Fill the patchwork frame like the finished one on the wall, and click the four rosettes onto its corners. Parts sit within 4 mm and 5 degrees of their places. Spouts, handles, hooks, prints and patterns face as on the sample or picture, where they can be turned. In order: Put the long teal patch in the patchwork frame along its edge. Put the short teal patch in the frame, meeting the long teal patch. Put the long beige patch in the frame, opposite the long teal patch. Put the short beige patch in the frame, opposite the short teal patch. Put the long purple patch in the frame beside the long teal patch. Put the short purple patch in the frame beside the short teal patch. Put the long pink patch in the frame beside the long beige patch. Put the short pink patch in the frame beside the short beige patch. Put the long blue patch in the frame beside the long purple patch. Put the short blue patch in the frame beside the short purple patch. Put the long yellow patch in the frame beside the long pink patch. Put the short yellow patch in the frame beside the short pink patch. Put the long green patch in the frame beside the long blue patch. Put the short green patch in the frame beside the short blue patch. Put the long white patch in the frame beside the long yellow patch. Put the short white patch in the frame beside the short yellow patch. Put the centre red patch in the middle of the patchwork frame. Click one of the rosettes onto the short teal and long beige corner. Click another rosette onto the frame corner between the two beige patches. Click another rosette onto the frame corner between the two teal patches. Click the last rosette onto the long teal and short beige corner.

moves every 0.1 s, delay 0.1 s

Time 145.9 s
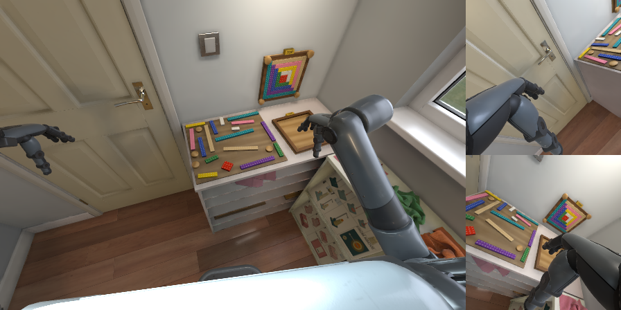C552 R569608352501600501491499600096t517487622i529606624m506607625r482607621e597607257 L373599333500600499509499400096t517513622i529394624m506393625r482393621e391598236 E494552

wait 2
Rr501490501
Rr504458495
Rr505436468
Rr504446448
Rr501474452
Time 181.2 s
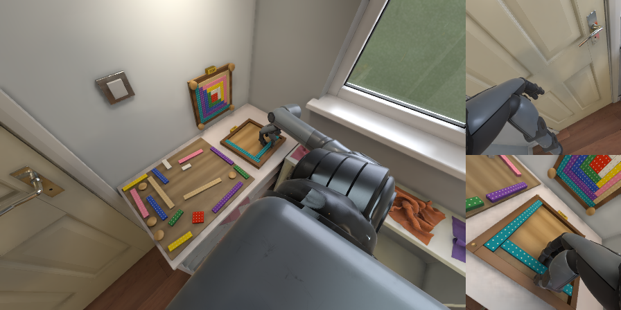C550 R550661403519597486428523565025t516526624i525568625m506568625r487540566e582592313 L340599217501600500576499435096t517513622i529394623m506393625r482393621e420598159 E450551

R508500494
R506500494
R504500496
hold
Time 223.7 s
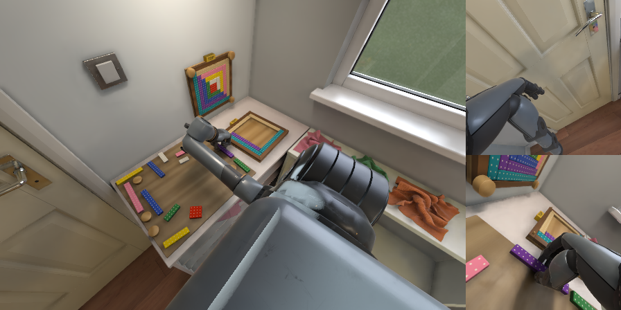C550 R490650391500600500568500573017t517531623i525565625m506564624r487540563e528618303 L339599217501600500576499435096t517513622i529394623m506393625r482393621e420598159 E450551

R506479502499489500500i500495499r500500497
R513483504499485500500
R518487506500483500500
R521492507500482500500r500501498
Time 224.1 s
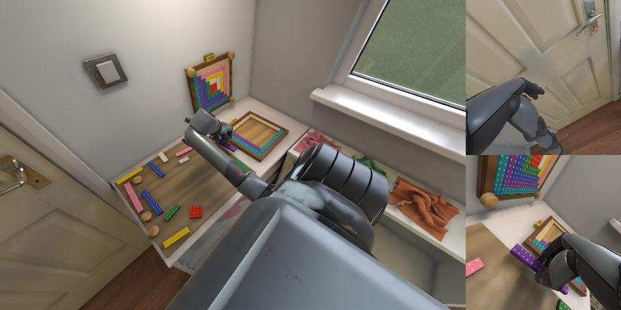C550 R493641392501600499557500582017t517531623i525565624m506564624r487540560e533618304 L339599217501600500576499435096t517513622i529394623m506393625r482393621e420598159 E450551

R521494507500482500500
R522496507500483500500e531497498
R522497507500483500500r500501499
R522498508500482500500
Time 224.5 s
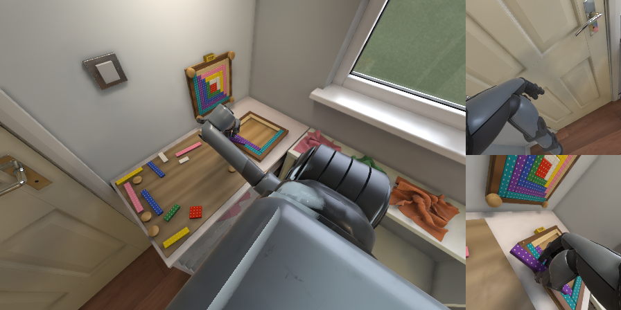C550 R502638395501600499533500594017t517531623i525565624m506564624r487541558e545617303 L339599217501600500576499435096t517513622i529394623m506393625r482393621e420598159 E450551

R522498508500482501500
R523499508500483501500
R522499507500483500500
R522500507500482500500
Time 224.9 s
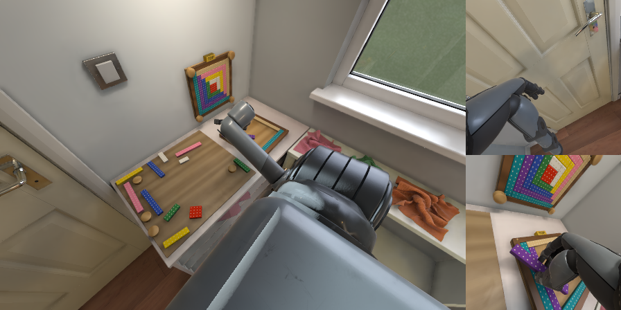C550 R513637398501600500503500600017t517531623i525565624m506564624r487542557e560613301 L339599217501600500576499435096t517513622i529394623m506393625r482393621e419598159 E450551

R523500508500482500500
R523500508500483500500
R523501508500483501500
R523501507500483501500
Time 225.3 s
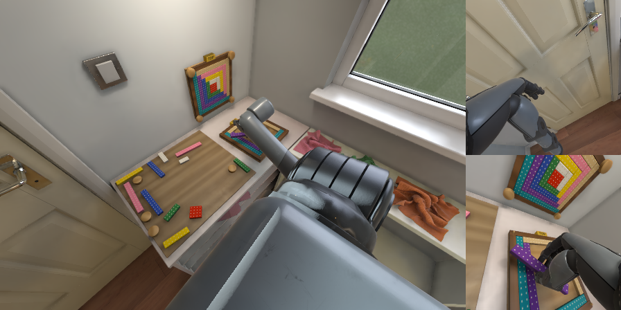C550 R523637402502600500476500597017t517531623i525565624m506564624r487542557e569609301 L339599217501600500576499435096t517513622i529394623m506393625r482393621e419598159 E450551

R522501507500482500500
R522501507500482500500
R523502508500483500500
R522503508500483500500
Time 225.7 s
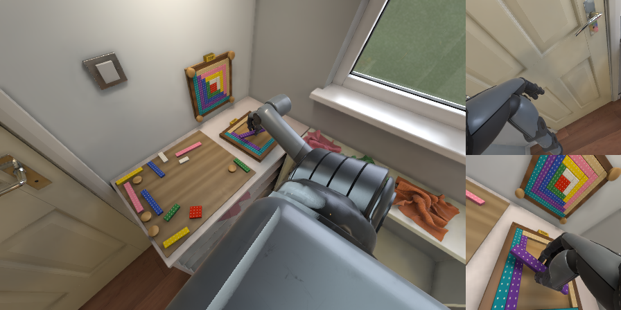C550 R532637405501600500451500587017t517531623i525565624m506564624r487542557e577602302 L339599217501600500576499435096t517513622i529394623m506393625r482393621e419598159 E450551

R522503507500482500500
R522505507500482501500
R520508507500483501500
R513511505500488500500e504491509
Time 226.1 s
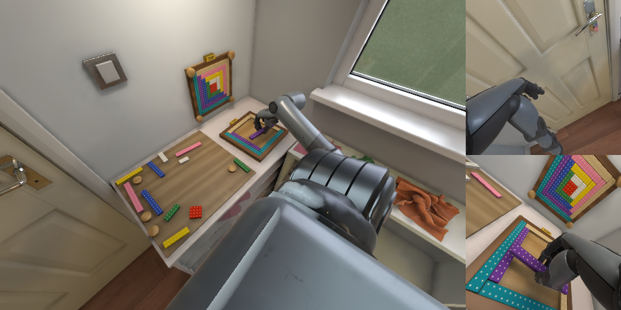C550 R541639407501600501432500574017t517531623i525565624m506564624r487542557e581598305 L339599217501600500576499435096t517513622i529394623m506393625r482393621e419598159 E450551

R506513502500493500500
R502510500500496500500
R500505499
hold
